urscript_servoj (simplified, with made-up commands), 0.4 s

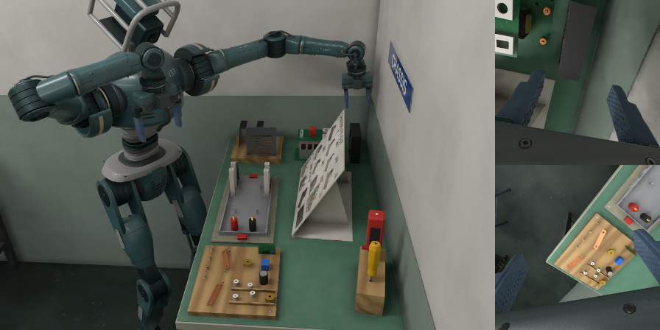R joints 127 42 -92 118 -55 97 -103, 325 -137 399, 0 0 -100, 0 100 0, 110. L joints 115 76 -124 50 -80 82 -79, 408 693 219, 7 5 -100, 78 62 8, 66. Torso joints 452. Base. Camera 1377 -789 995, -63 58 -51, 70 72 -4
right: servoj([2.2241, 0.7370, -1.6087, 2.0542, -0.9532, 1.6941, -1.7932])
right: rq_move(0)
left: servoj([2.0128, 1.3218, -2.1659, 0.8703, -1.3924, 1.4329, -1.3844])
left: rq_move(102)
set_torso([0.452])
set_base([0.000, 0.000, 0.0000])

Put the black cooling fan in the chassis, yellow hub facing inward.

right: servoj([2.2242, 0.7379, -1.6088, 2.0548, -0.9531, 1.6942, -1.7932])
left: servoj([1.7821, 1.3034, -2.1662, 0.8453, -1.2700, 1.2358, -1.4083])
set_base([0.000, 0.000, 0.0001])
